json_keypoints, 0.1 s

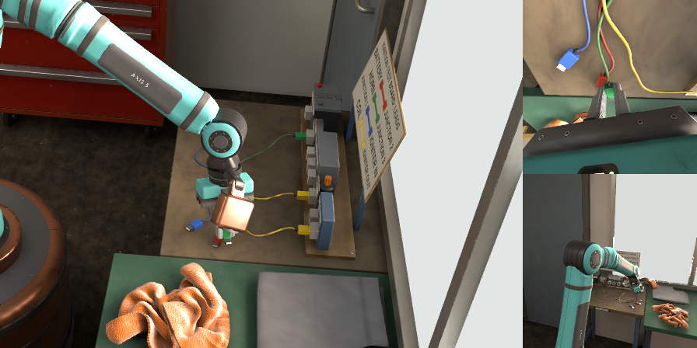R 695 -224 34, 9 -26 -96, 94 33 0, 15. Camera 673 -1550 1312, 5 77 -64, 99 2 10
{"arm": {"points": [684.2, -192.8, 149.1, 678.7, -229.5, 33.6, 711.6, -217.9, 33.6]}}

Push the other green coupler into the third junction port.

{"arm": {"points": [624.1, -188.4, 171.4, 631.1, -221.8, 55.9, 648.6, -212.1, 55.9]}}
